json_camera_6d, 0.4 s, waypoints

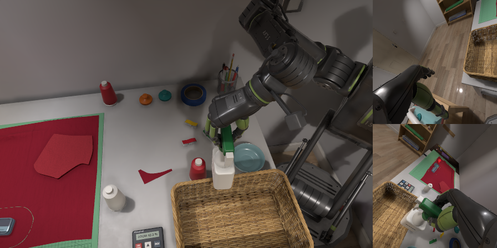R 88 34 605, 2 59 81, -100 9 -4, 14, tips 16 28 124, 24 59 125, 6 55 124, -10 43 56, -22 42 51. L 463 195 513, 2 59 81, 59 -66 46, 96, tips 15 12 123, 21 -106 124, 4 -106 125, -13 -107 122, -28 -104 102. Camera 864, -1 -59 -81
{"right": {"position": [0.088, 0.034, 0.605], "rotation": [0.092, 0.802, -0.590, -0.995, 0.088, -0.036], "gripper": 0.014, "thumb": [0.016, 0.028, 0.124], "index": [0.024, 0.059, 0.125], "middle": [0.006, 0.055, 0.124], "ring": [-0.010, 0.043, 0.056], "little": [-0.022, 0.042, 0.051]}, "left": {"position": [0.463, 0.195, 0.513], "rotation": [-0.804, -0.475, 0.359, 0.595, -0.657, 0.464], "gripper": 0.096, "thumb": [0.015, 0.012, 0.123], "index": [0.021, -0.106, 0.124], "middle": [0.004, -0.106, 0.125], "ring": [-0.013, -0.107, 0.122], "little": [-0.028, -0.104, 0.102]}}

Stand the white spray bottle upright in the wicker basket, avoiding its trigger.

{"right": {"position": [0.136, 0.106, 0.573], "rotation": [0.357, 0.746, -0.562, -0.934, 0.301, -0.194], "gripper": 0.000, "thumb": [0.018, 0.037, 0.123], "index": [0.023, 0.052, 0.123], "middle": [0.006, 0.054, 0.125], "ring": [-0.011, 0.043, 0.056], "little": [-0.022, 0.041, 0.051]}, "left": {"position": [0.463, 0.196, 0.514], "rotation": [-0.803, -0.476, 0.358, 0.595, -0.656, 0.464], "gripper": 0.096, "thumb": [0.015, 0.012, 0.123], "index": [0.021, -0.106, 0.124], "middle": [0.004, -0.106, 0.125], "ring": [-0.013, -0.107, 0.122], "little": [-0.028, -0.104, 0.102]}}
